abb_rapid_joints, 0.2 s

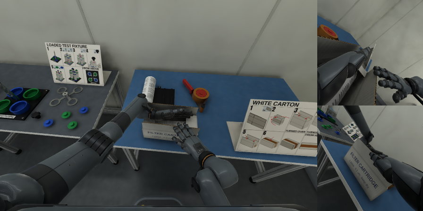R joints -42 13 -30 132 -1 -33 -7, 363 -121 900, 31 12 -94, 87 37 33, 30, tips 60 102 74, 33 143 96, 6 155 99, -22 144 97. L joints 41 3 -23 37 111 -87 -19, 458 -97 934, -83 -56 -2, -56 83 -1, 28, tips 58 -103 74, 33 -143 96, 6 -153 102, -22 -146 93. Torso joints 769. Base. Head 0 52. Camera 121 2 1518, 62 0 -78, 0 -100 0
T_ROB_R: MoveAbsJ [-42.5,13.4,-29.6,132.4,-0.6,-32.7,-6.5], vmax, fine, tool0;
T_ROB_R: g_MoveTo 29.7;
T_ROB_R: Set_thumb [59.7,102.4,74.4];
T_ROB_R: Set_index [33.3,142.7,96.4];
T_ROB_R: Set_middle [5.6,154.6,99.4];
T_ROB_R: Set_ring [-21.9,144.1,96.9];
T_ROB_L: MoveAbsJ [40.6,2.6,-23.2,36.6,111.2,-87.2,-18.5], vmax, fine, tool0;
T_ROB_L: g_MoveTo 28.1;
T_ROB_L: Set_thumb [57.5,-103.3,73.8];
T_ROB_L: Set_index [33.3,-142.8,96.4];
T_ROB_L: Set_middle [5.6,-153.0,101.7];
T_ROB_L: Set_ring [-22.1,-146.1,93.2];
Set_torso [769.3];
Set_base [0.0,0.0,0.0];
Set_head [0.1,51.7];

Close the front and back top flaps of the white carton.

T_ROB_R: MoveAbsJ [-41.5,13.6,-29.1,129.8,0.2,-31.4,-6.6], vmax, fine, tool0;
T_ROB_R: g_MoveTo 28.7;
T_ROB_R: Set_thumb [58.5,103.5,74.4];
T_ROB_R: Set_index [32.8,141.9,97.2];
T_ROB_R: Set_middle [5.6,152.8,101.7];
T_ROB_R: Set_ring [-21.7,144.2,96.8];
T_ROB_L: MoveAbsJ [42.0,1.7,-22.8,32.8,111.1,-87.7,-19.4], vmax, fine, tool0;
T_ROB_L: g_MoveTo 28.2;
T_ROB_L: Set_index [33.3,-142.9,96.3];
T_ROB_L: Set_middle [5.6,-153.1,101.6];
T_ROB_L: Set_ring [-22.2,-145.4,94.8];
Set_torso [768.2];
Set_head [0.1,51.8];
